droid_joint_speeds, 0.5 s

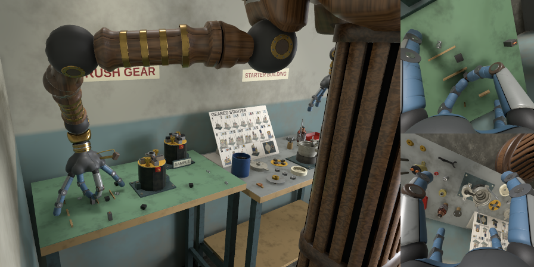R joints 107 65 -77 121 74 -113 -56, 390 -635 1060, 0 0 -100, 44 90 0, 195, tips 0 -110 179, 109 0 179, 0 109 179, -109 0 179. L joints 69 90 -127 86 100 -63 30, 555 574 824, -19 -5 -98, -94 -28 19, 6, tips 0 13 163, 129 0 170, 0 -12 163, -129 0 170. Torso joints 394. Base. Camera -393 791 1373, 77 -56 -31, -58 -81 3

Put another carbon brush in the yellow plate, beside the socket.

[0.00, 0.00, 0.01, 0.00, 0.01, 0.00, 0.00, 0.00, 0.000, 0.000, 0.000, 0.000, 0.000, 0.000, 0.000, 0.000, 0.000, 0.000, 0.000, 0.000, 0.06, 0.22, 0.11, 0.21, 0.11, -0.10, 0.00, 1.00, 0.000, 0.000, 0.000, -0.009, 0.000, 0.005, 0.000, 0.000, 0.000, 0.009, 0.000, 0.005, -0.003, 0.000, 0.000, 0.000]
